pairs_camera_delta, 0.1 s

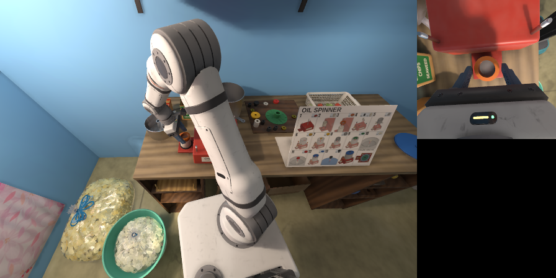R -125 -18 756, 39 55 74, 1 80 -60, 69. Base. Camera 689, 0 -60 -80

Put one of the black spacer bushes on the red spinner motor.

position x=+0 y=-3 z=+3
